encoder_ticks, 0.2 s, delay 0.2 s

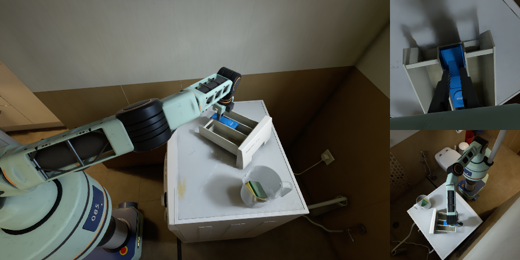R joints -7 79 56 50 124 -72 -85, 686 336 72, -3 3 -100, 73 68 0, 17. Torso joints 222. Camera 524 -199 733, 4 59 -81, 99 -10 -2
1973,2947,2688,2619,3457,1224,1076,17,222

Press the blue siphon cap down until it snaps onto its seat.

1974,2941,2690,2623,3458,1222,1078,0,222
